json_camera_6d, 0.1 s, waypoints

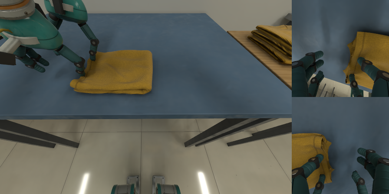R -238 -80 275, -26 36 90, -96 -16 -22, 80, tips 0 -49 145, 12 48 146, -12 48 146. L -228 -145 318, -25 73 64, 97 15 22, 80, tips 0 49 145, 12 -48 146, -12 -48 146. Base. Head 0 55. Camera 228, 0 -57 -82
{"right": {"position": [-0.238, -0.080, 0.275], "rotation": [-0.064, 0.919, -0.389, -0.963, -0.159, -0.217], "gripper": 0.080, "thumb": [0.000, -0.049, 0.145], "index": [0.012, 0.048, 0.146], "middle": [-0.012, 0.048, 0.146]}, "left": {"position": [-0.228, -0.145, 0.318], "rotation": [-0.063, -0.671, 0.739, 0.965, 0.148, 0.216], "gripper": 0.080, "thumb": [0.000, 0.049, 0.145], "index": [0.012, -0.048, 0.146], "middle": [-0.012, -0.048, 0.146]}, "base": [0.000, 0.000, 0.000], "head": [0.000, 0.960]}

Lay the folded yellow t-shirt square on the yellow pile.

{"right": {"position": [-0.238, -0.081, 0.273], "rotation": [-0.064, 0.916, -0.396, -0.963, -0.161, -0.216], "gripper": 0.066, "thumb": [0.000, -0.040, 0.145], "index": [0.012, 0.039, 0.146], "middle": [-0.012, 0.040, 0.146]}, "left": {"position": [-0.228, -0.146, 0.317], "rotation": [-0.063, -0.679, 0.731, 0.965, 0.145, 0.217], "gripper": 0.067, "thumb": [0.000, 0.040, 0.145], "index": [0.012, -0.040, 0.146], "middle": [-0.012, -0.039, 0.146]}, "base": [0.000, 0.000, 0.000], "head": [-0.004, 0.953]}
